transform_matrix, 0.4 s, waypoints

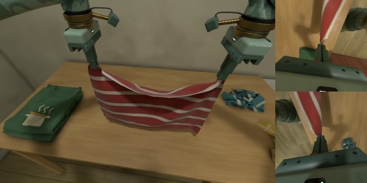R 461 -203 1182, 2 0 -100, 100 -1 2, 2. L 461 204 1184, 1 0 -100, -100 0 -1, 2. Base. Head 8 45. Camera 135 11 1405, 70 10 -71, 14 -99 0
right matrix: 0.013 1.000 0.017 0.461 1.000 -0.013 0.002 -0.203 0.003 0.017 -1.000 1.182; gripper: 0.002
left matrix: 0.005 -1.000 0.015 0.461 -1.000 -0.005 -0.003 0.204 0.003 -0.015 -1.000 1.184; gripper: 0.002
base: 0.000 0.000 0.000
head: 0.140 0.787

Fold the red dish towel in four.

right matrix: 0.014 0.995 0.104 0.539 1.000 -0.014 0.003 -0.217 0.005 0.104 -0.995 1.181
left matrix: 0.004 -0.995 0.099 0.539 -1.000 -0.004 -0.001 0.219 0.002 -0.099 -0.995 1.182; gripper: 0.003
